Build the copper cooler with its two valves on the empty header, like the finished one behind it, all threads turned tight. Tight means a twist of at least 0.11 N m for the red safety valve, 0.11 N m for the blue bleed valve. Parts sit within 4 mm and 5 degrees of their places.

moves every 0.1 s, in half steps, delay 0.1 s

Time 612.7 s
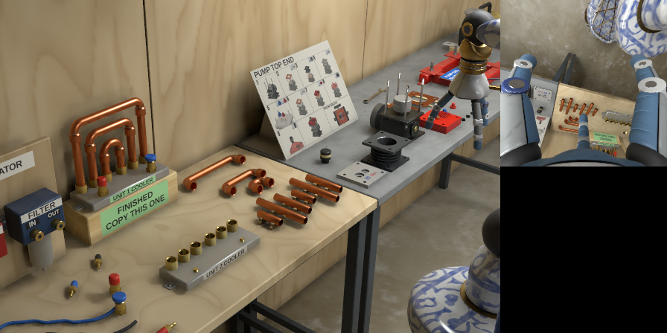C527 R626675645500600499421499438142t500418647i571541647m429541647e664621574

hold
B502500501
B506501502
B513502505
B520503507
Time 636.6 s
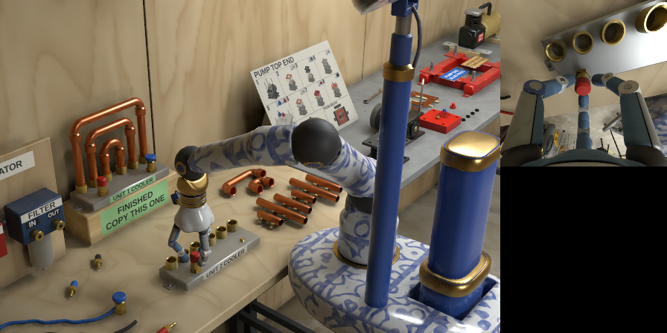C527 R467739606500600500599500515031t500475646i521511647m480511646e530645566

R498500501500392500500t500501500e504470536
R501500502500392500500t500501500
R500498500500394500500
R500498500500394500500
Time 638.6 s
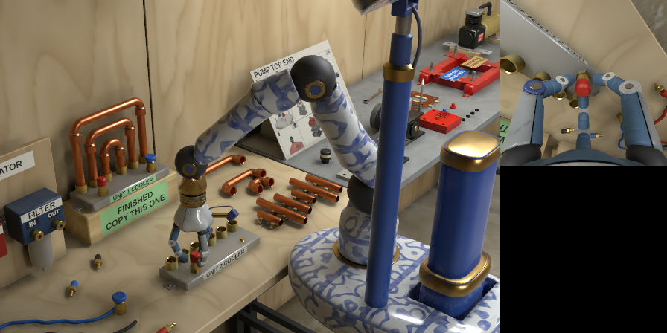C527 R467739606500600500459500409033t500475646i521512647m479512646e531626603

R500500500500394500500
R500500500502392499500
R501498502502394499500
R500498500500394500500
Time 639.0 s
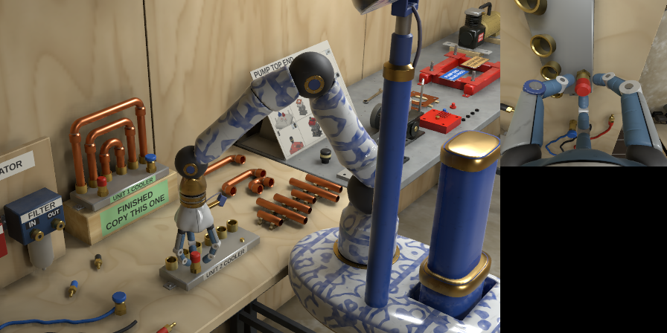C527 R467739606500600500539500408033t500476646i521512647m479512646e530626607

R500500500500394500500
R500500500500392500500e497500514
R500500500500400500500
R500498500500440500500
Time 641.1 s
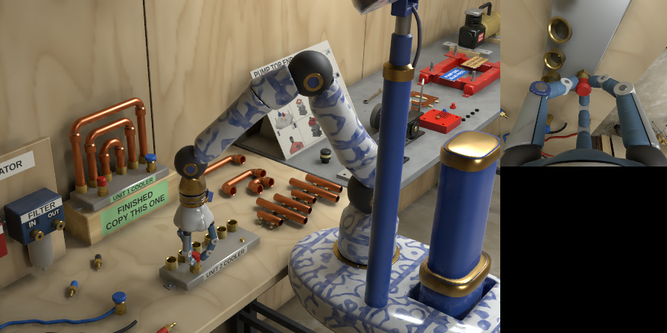C527 R467739606500600500557500417019t500482646i515508646m486510646e530626609

R500500500500606500500i479490488m518487488
R500500500500608500500
R500500500500608500500e502502475
R501500502500608500500
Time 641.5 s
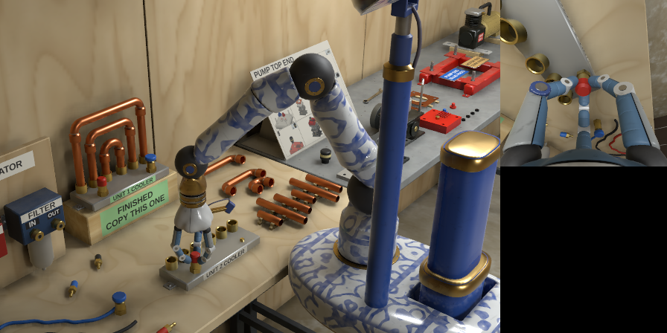C527 R466739606500600500478500402019t500482646i515508646m485509646e531626606

R502500499500608500500
R503500501500606500500
R501500502498608501500e501504473
R501500502498608501500m518486487
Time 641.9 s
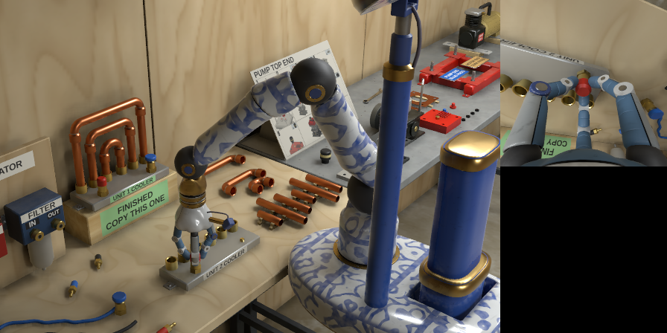C527 R466739606500600500413500451019t500483646i514509646m485510646e531627601

R503500501500608500500
R503500501500608500500
R503500501500606500500
R503500501500606500500e501512466
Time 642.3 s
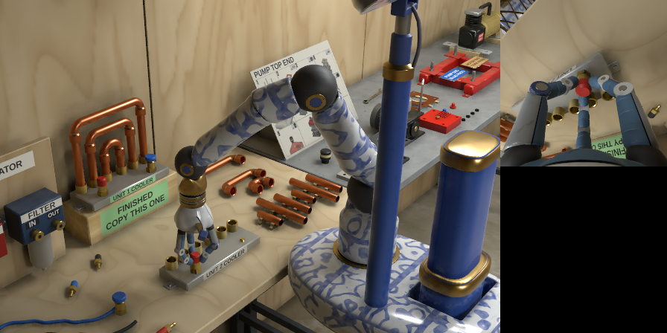C527 R466740606500600500405500531019t500483646i514509646m485510646e531628595

R503500501500608500500
R503500501500606500500
R503500501500606500500i480490488m518485487
R504500499500608500500e503518460
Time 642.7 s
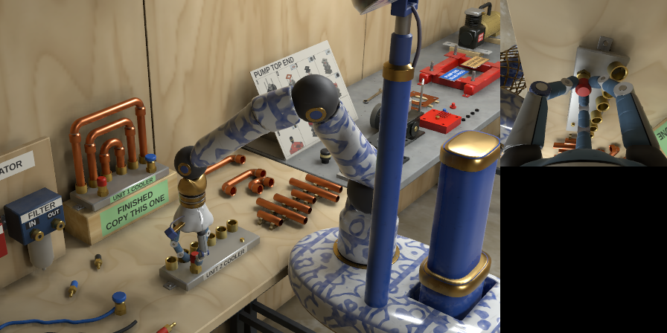C527 R466740606500600500458500591019t500483646i514509646m485509646e531631588

R504500499500608500500
R504500499500608500500
R504500499500608500500e500526457
R504500499500606500500
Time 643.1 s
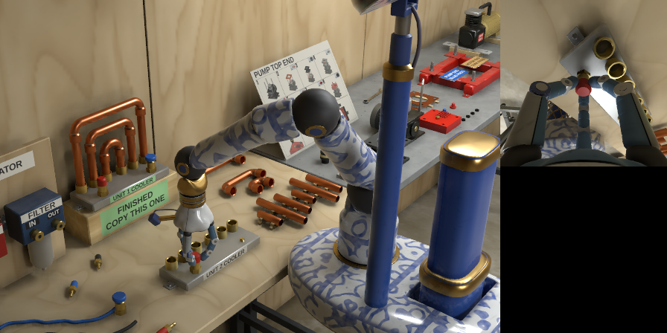C527 R466740606500600500540500592019t500483646i514509646m485509646e531635579

R503500498500608500500
R503500498500608500500
R503500498499606498500e496536457
R503500498499608498500
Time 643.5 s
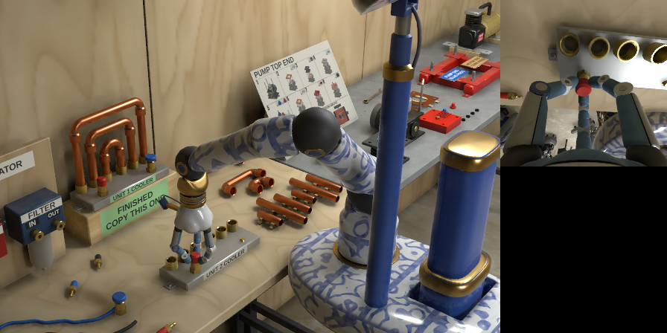C527 R466740606499600500595501532019t500482646i514509646m485509646e531642570

R503500498500606500500
R503500498500598500500
R503500498499562498500
hold
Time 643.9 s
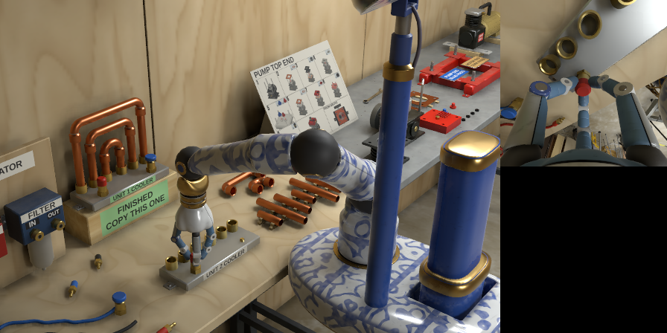C527 R466740606499600500591501459019t500482646i514508646m485508646e530649562

hold
hold
R502500499500502500500t500508496i490495495m509492495
R502500499500504500500t500501500i499500500m501500500
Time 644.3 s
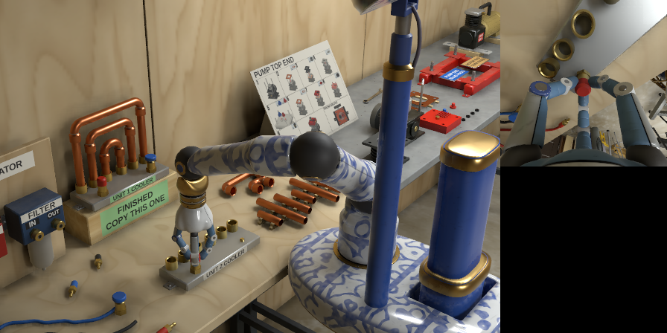C527 R466740606499600500589500455019t500482646i514508646m485508646e530650562

R502500499499504498500t500499500i501500500m499500500
R502500499499498498500t500499500i501501500m499501500
R502500499502460499500t500498499i501501499m498501499
R502500499502418499500t500498499i502502499m498501499e503478519
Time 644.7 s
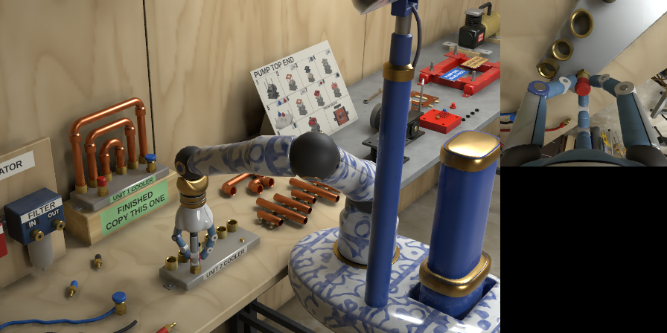C527 R466740606500600500591500458023t500479647i516509647m483509646e530650562

R500500500499400498500t500497500i503503500m497502500
R498500501500398500500t500497500i503502500
R501498502500398500500t500499500i503502500
R500498500500398500500m499501501e503470534
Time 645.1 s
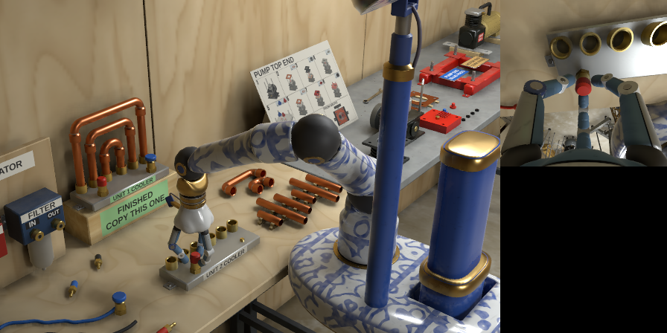C527 R466740606500600500595500532030t500476646i519512646m481511646e530644568

R498500501500400500500
R500500500500400500500m499501500
R501498502500398500500
R501498502500398500500t500499500e501478535
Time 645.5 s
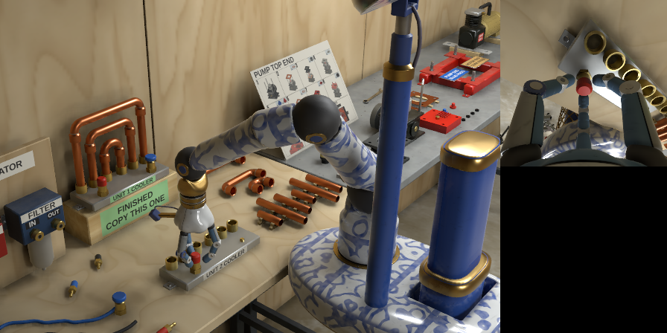C527 R467740606500600500545500589032t500476646i520512646m480512646e531637576

R500500500499398498500m499500500
R500500500499398498500
R500498500500400500500
R500498500500400500500
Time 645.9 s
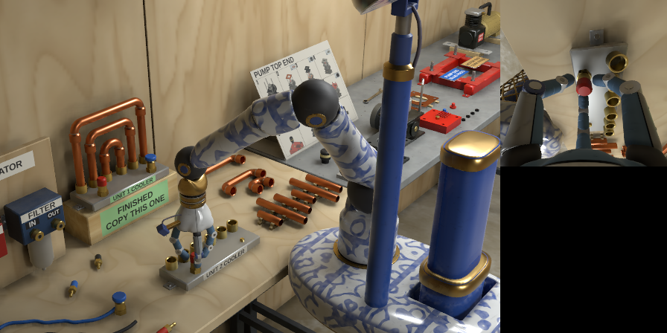C527 R467740606500600500467500595033t500475646i520512646m479512646e531632584

R500500500500398500500e499490527
R500500500500398500500
R500500500500398500500
R501498502500406500500
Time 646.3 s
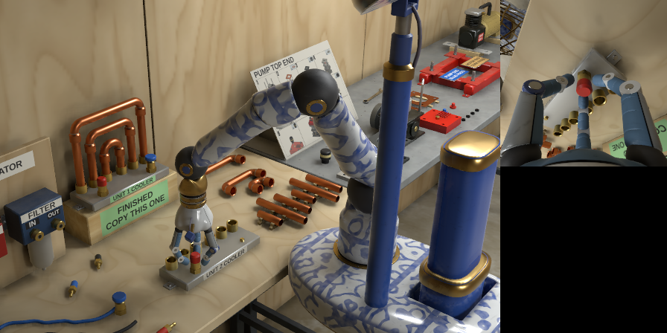C527 R467740605500600500410500544033t500475646i520512646m479512646e531629591

R500498500500442500500
hold
R500500500500498500500
hold
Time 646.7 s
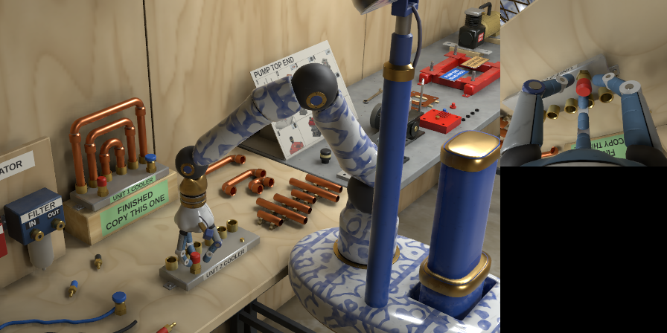C527 R467740606500600500400500509033t500475646i520512646m479512646e531628596

Rt500502500i499499500m502499500
R500500500500498500500t500504500i497498500m504498500
R500500500500494500500t500504500
R498500501500494500500t500504500i497498500m504498500
R499500503500494500500t500504500i497498500m504498500
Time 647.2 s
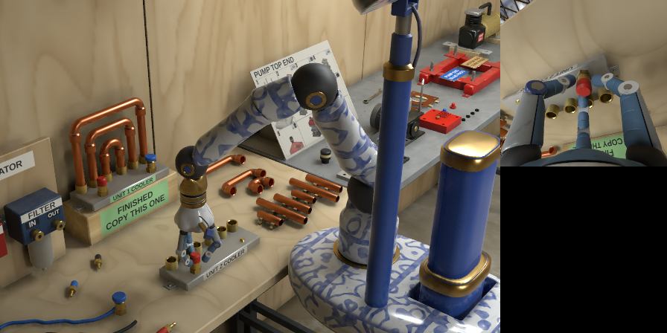C527 R467740606499600500400500507027t500478646i519511646m482510646e531628596

R501500502500494500500t500504500i497498500
R500500500500500500500t500499500i497498500m500501500
R500500500500538500500t500506497i491495496m509495496
R500500500500576500500t500515493i482489489m519489489e500510474
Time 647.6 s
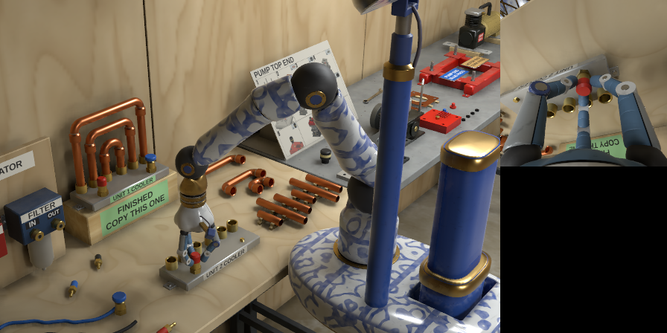C527 R466740606499600500400499504023t500481647i517510647m483510647e531628596

R502500499500592500500t500519490i477488485m523486485
R500498500500596500500t500520489i475487483m524485483
R500498500500596500500t500519490m524484483
R500498500500594500500e500512467
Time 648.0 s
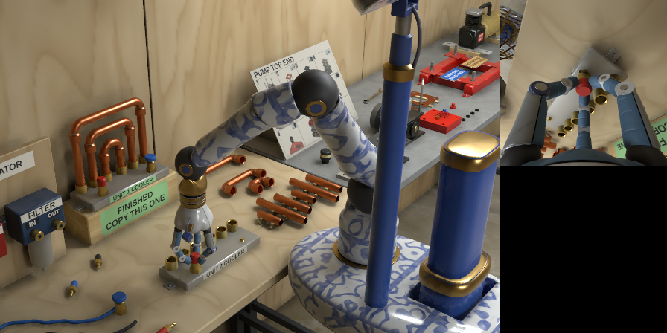C527 R466740606500600500424500565019t500483645i516508646m486509646e531630590

R501498502498594501500i475488484
R500498500498596501500m523484484
R500498500500596500500e502520463
R501498502502594499500
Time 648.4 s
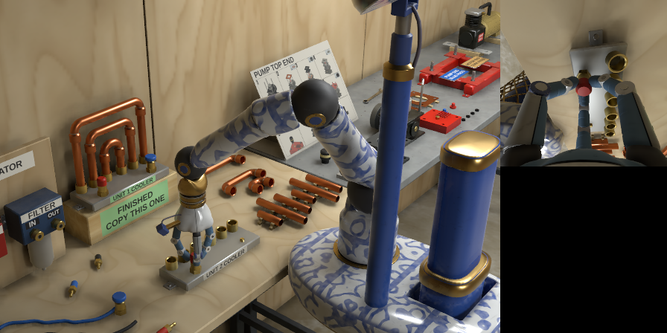C527 R466740606500600499487501599019t500483646i516508646m486509646e531633584

R501498502501594502500
R501498502501592502500
R501498502500572500500
R501498502500550500500e499516477
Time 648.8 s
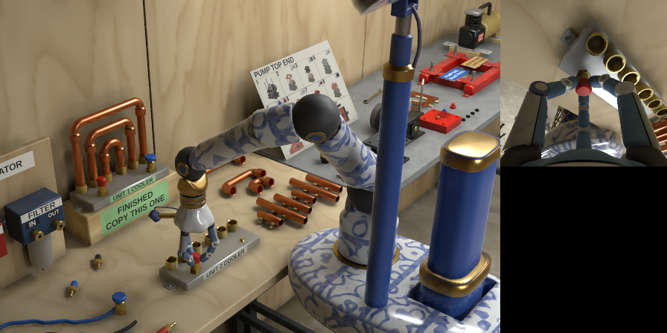C527 R466740606500600500556500583019t500483646i515508646m485509646e531638576

R503498501500538500500
R503498501500536500500i475489484
R501498502500538500500
R501498502500538500500
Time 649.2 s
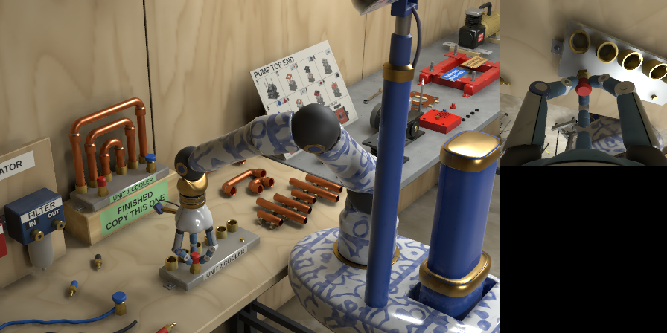C527 R466740606500600500581500559019t500483646i516508646m486509646e531640572

R501498502502536499500
R501498502502536499500i474491484m522483484
R501498502500538500500
R501498502500538500500
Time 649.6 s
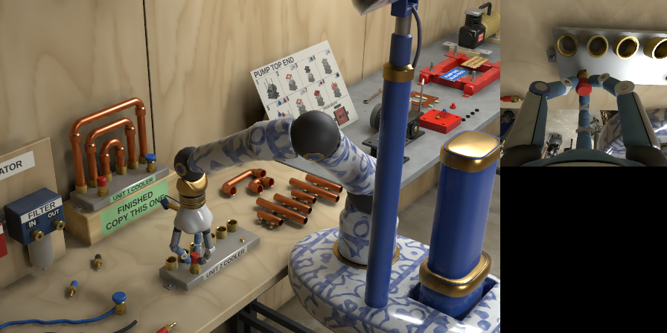C527 R466740606500600500594500534019t500483646i516507646m486509646e530643569

R501498502500538500500i473492484m521482484
R501498502500538500500
R502498503500538500500i471494483m520481484
R502498503500536500500e498516482
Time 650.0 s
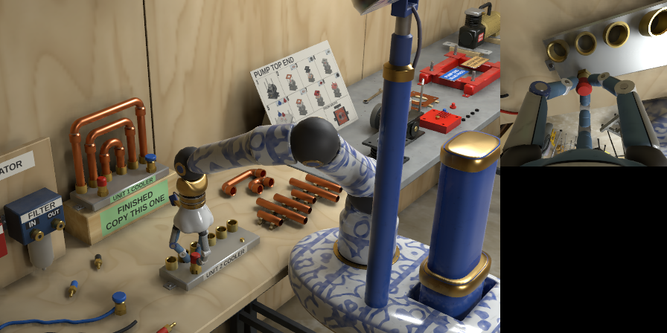C527 R466740605500600500600500505019t500483646i518505646m488511645e530645567

R502498503502522499500i469497483m516478485
R503498501502508499500
Ri469498483m516476484
hold
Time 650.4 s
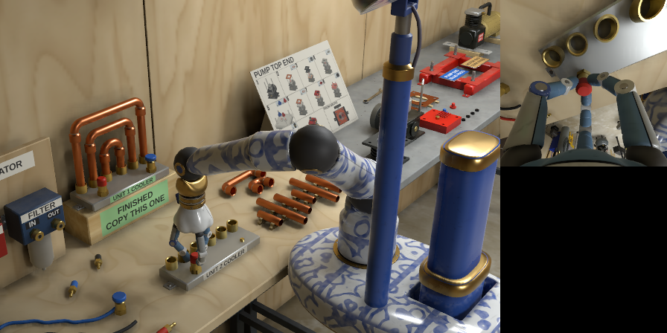C527 R466740606500600500599500489019t500483646i517505645m489512645e530648564

Rt501515493i476496487m515483488
Rt500505498i492499497m505493497
R502494503t500499500i501500500m499500500
R502490503t500499500i501501500m499500500
R501484502t500499500i502502500m499501500
R500472500500496500500t500499499i502502500m499501499
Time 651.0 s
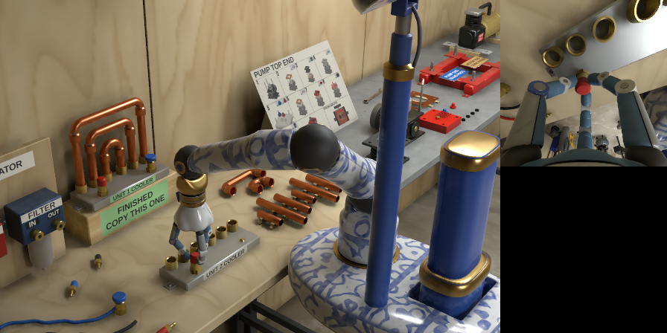C527 R466739606500600500599500488023t500480647i518505646m486513646e530647564

R498462497500490500500t500495499i505504500m494502499
R491462494502468496500t500488500i509508501m487504500
R481470489503442491500t500484501i513511501m483506501
R473480484505422490500t500486501i511510501m485505501
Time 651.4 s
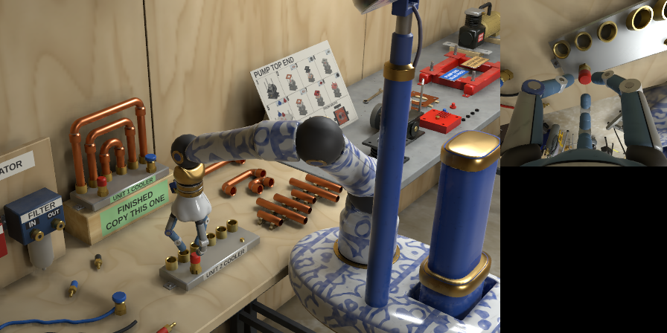C527 R465731605502600502600498507038t500472646i525511646m479516646e532644566

R468486480505408490500
R466494477502402489500e479502516
R460500476501404490500i501502500e477508513
R457506471502402492500m499500500
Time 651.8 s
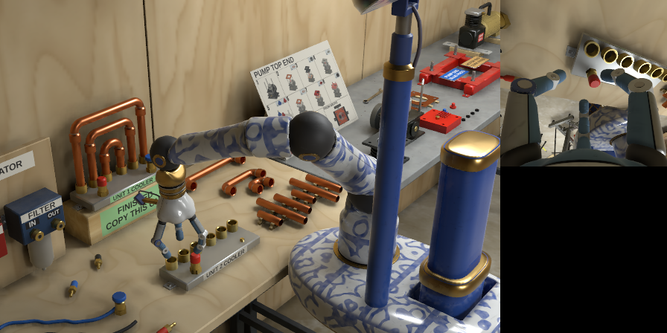C527 R458729600507599508571489570061t500461647i533518647m467520646e528644570

R456508466500402493500
R453510464498402494500
R451512462497402495500
R450510461494402494500e474512515
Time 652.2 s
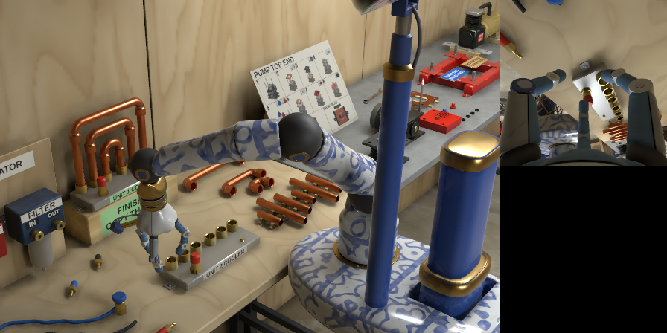C527 R447731593505599513502487599062t500461647i533519647m467519646e522646573

R450506461492402495500e472512516
R453506464492402495500e473510520
R455508465492402495500e470514524
R456512466491404497500e469518525
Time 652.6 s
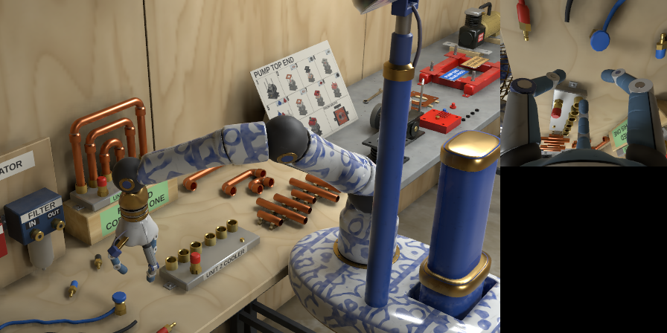C527 R436733584500600510433493574062t500461647i533519647m467519646e516649577

R458516468491402497500
R461520470490402495500
R468522473490410495500
R481514486493444497500
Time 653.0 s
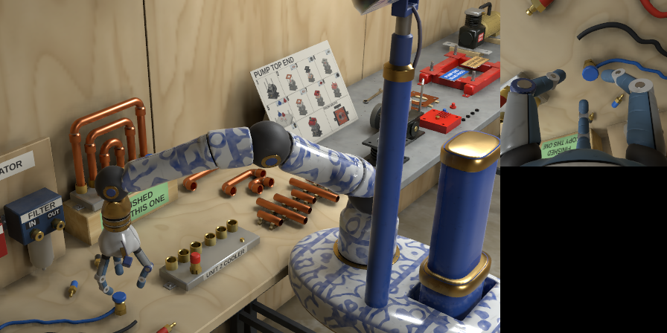C527 R427737577500600502400500508062t500461647i533519647m467519646e507654583

R494504494
R500500500498498501500
hold
hold
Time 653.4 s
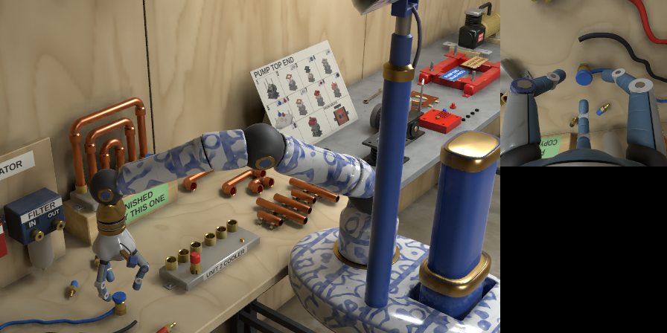C527 R426738575500600500400500492062t500461647i533519647m467519646e504657585

R502516499t500503500i497498500m502499500
R501532497t500506500i496497500m504498500
R499534498i495497500
R500530500t500506500i495497500m504497500
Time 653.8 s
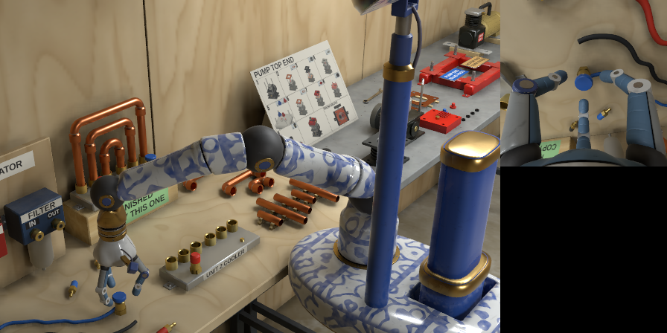C527 R426743575500600500400500492055t500465647i531518647m469518646e504658585

R501528502t500506500i495497500m504497500
R500524500t500506500i495497500m504498500
R500514500t500506500i495497500m504498500
Rt500506500i495497500m504498500
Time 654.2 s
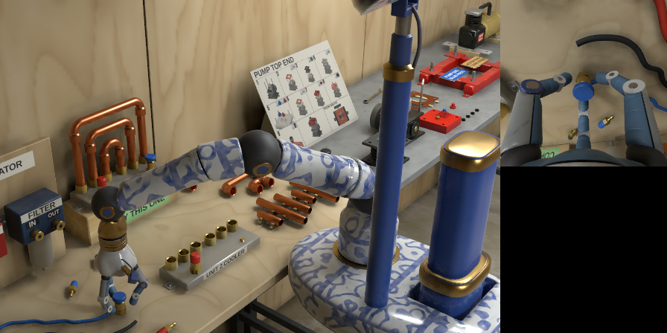C527 R426748575500600500400500492043t500472647i525514647m473516646e503660584

Rt500506500i495497500m504498500
R500500500t500506500i495497500m504498500
Rt500506500i495497500m504498500
Rt500506500i495497500m504498500
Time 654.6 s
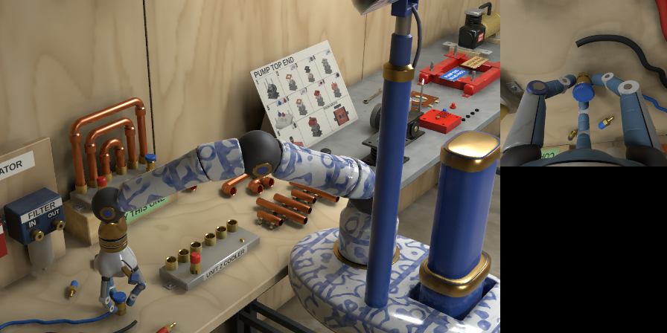C527 R426749575500600500400500492030t500479647i520511647m478513646e503660584

Rt500506500i495497500m504497500
Rt500506500i495497500m504497500
Rt500501499i499499499m504497500
Rt500500499m504498500
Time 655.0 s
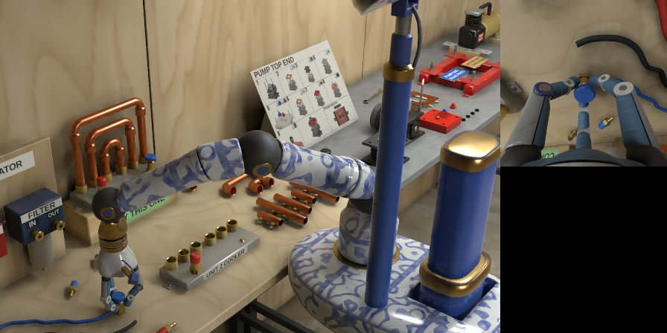C527 R426749575500600500400500492020t500485648i515509648m482510647e503660584

Rt500505498i494496497m504498498
Rt500512496i486492494m510495495
Rt500515494i482490492m513493493
Ri484490491m513492493
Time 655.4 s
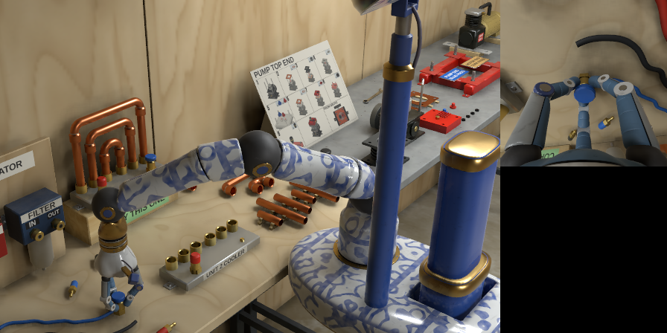C527 R426749575500600500400500492018t500486647i515509647m483510646e502660584

Rt500512494i484490491
hold
R501494502
R503474505500496500500
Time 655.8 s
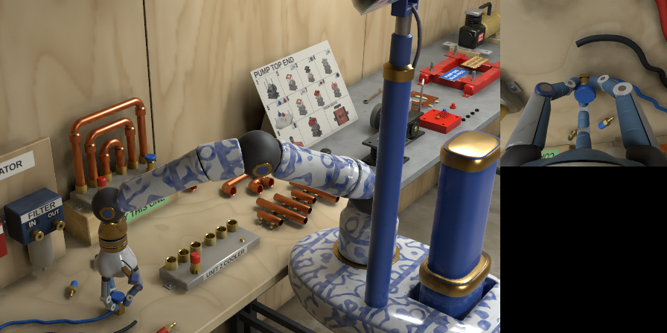C527 R426749575500600500400500492017t500487647i514509647m483510646e502660584

R507452510499488498500
R520444527496468498500e519458518
R531446547493448497500t500513493i484489490m514492492
R542452564492432498500t500514493i482488489m516490491
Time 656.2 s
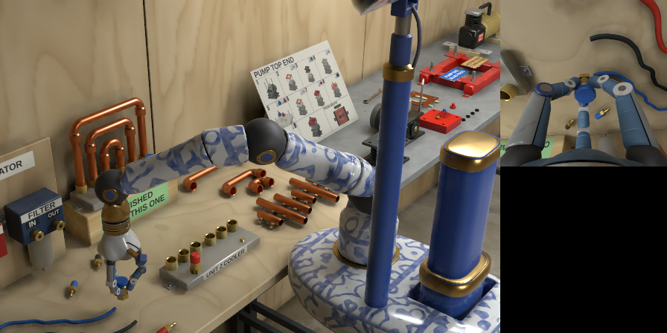C527 R429739579501600498403500474017t500487647i514509647m483510646e505654587

R548460574492424498500t500516492i480487487m518489489
R554466579494424499500t500516491i479486486m519489488
R555474581496428501500
R560480580496430501500m519489489
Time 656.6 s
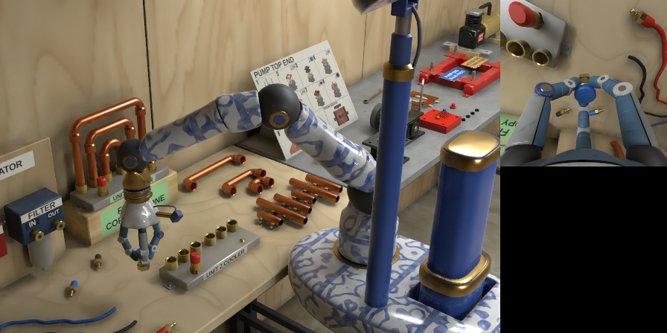C527 R440730596503600493432497427016t500487647i514509647m484509646e513640599

R565484577494432499500e540460543
R569488572496434498500
R574492569496434498500
R578498564497436499500
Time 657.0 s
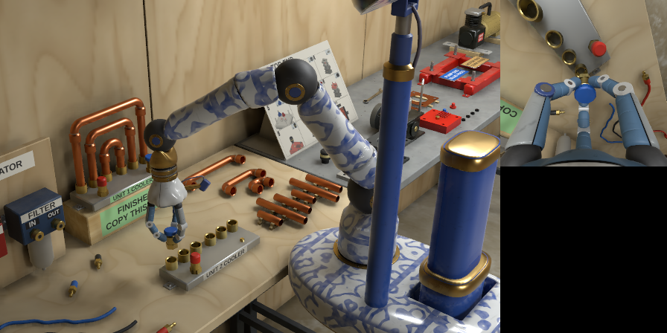C527 R455727612507599491478493403016t500487647i514508647m484509646e522630609

R582502559497434499500
R584506555498432501500
R584512555499428503500
R582518552502426506500
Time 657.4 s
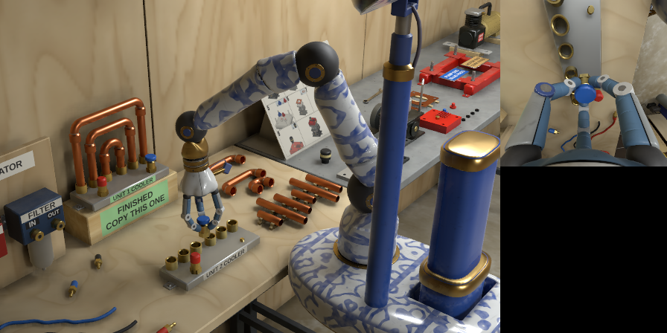C527 R473728625509599493529491405016t500487647i514508647m484509646e534624617

R582526549501424509500
R579530544505424511500
R570530541506428513500
R541518523505456508500
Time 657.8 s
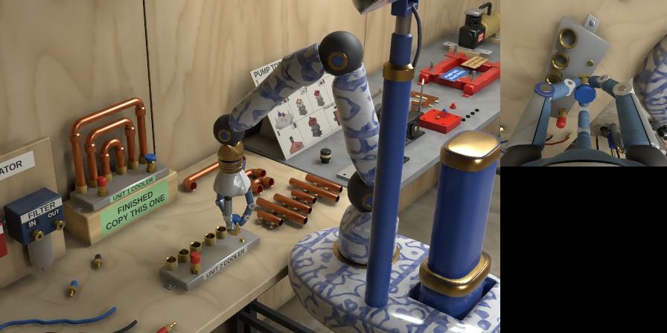C527 R491735636502600499577497436016t500487647i514508647m484509646e547619621

R513506506502486503500
R500500500t500514493i481489489m515491492
R500498500501500497500t500511495i484490491m512492494
hold
